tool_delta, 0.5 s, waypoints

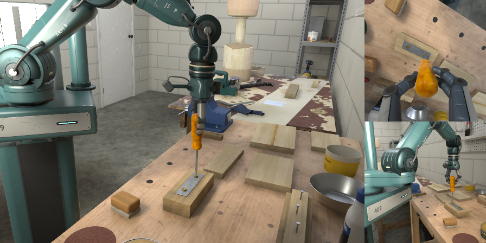R 48 242 652, 0 100 0, -6 0 100, 19, tips 0 -17 121, 10 18 123, -10 15 122. Camera 417, 1 33 94, 100 -3 0

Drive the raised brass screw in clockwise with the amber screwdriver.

R500500504500500515485t500524488i500478491m500484494
